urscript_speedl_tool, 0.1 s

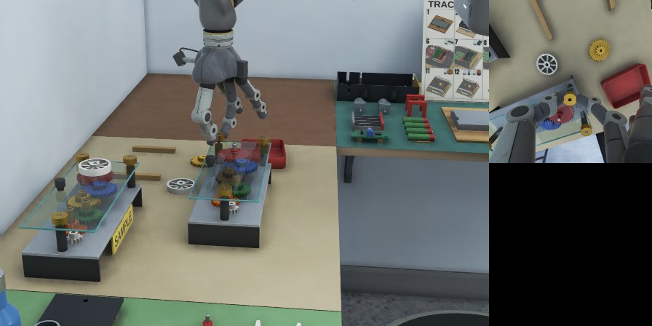R -49 486 1383, 0 100 0, 54 0 84, 21, tips 0 -24 176, 30 122 160, 0 20 178, -30 121 160. Base. Camera 603, 0 37 93, 100 -1 0

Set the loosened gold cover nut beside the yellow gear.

speedl(in_tool([0.001, 0.005, 0.003, -0.01, 0.01, -2.12]), a=5)
rq_move(246)
set_thumb([0.000, 0.018, -0.011])
set_index([0.000, -0.023, 0.008])
set_middle([0.000, 0.000, 0.000])
set_ring([0.000, -0.026, 0.021])
set_base([0.000, 0.000, 0.00])
